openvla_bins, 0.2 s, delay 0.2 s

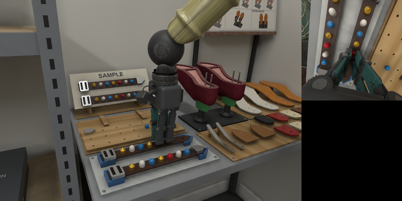R 32 94 586, -2 94 34, -42 -32 85, 12. Camera 325, 2 -94 -35

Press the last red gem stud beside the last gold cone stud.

128 130 129 128 128 128 1
